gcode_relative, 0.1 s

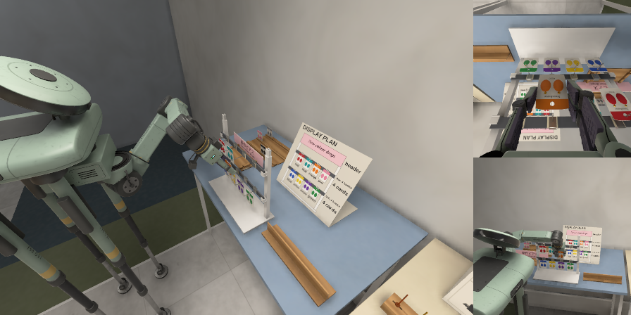R 636 -171 244, 54 11 -84, -18 98 1, 51. Base. Camera 499 -782 747, 22 77 -60, 95 -32 -7

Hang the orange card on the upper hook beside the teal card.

G91 G1 X1.1 Y0.3 Z1.0 A0.0 B0.0 C0.0 S45.2
